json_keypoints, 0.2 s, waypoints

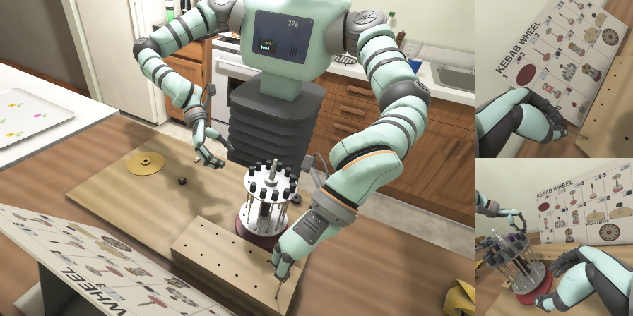R 474 43 144, -15 88 -45, 98 8 -18, 40, tips 13 13 105, 18 66 105, 3 66 105. L 677 278 156, 0 0 -100, -94 34 0, 7, tips 13 -28 105, 18 -49 106, 3 -47 106. Base. Camera 914 287 541, -71 -34 -62, -48 87 7
{"right": {"points": [491.9, -62.7, 198.5, 444.0, 40.5, 149.8, 503.3, 45.0, 138.8], "thumb": [13.0, 12.7, 104.9], "index": [18.1, 65.8, 105.4], "middle": [3.3, 65.6, 105.5]}, "left": {"points": [676.7, 278.2, 276.3, 664.1, 282.5, 156.3, 689.8, 273.4, 156.4], "thumb": [13.1, -28.4, 105.1], "index": [17.9, -49.1, 105.6], "middle": [3.2, -47.4, 105.8]}, "base": [0.0, 0.0, 0.000]}

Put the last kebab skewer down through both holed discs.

{"right": {"points": [492.0, -62.8, 198.4, 444.2, 40.4, 149.7, 503.4, 45.0, 138.7], "thumb": [13.1, 12.8, 104.9], "index": [18.1, 66.4, 105.5]}, "left": {"points": [676.7, 278.5, 276.3, 666.0, 282.2, 156.2, 688.1, 274.3, 156.3], "thumb": [13.2, -31.6, 103.8], "index": [17.8, -48.7, 104.3], "middle": [3.2, -46.9, 104.6]}, "base": [0.0, -0.1, 0.000]}
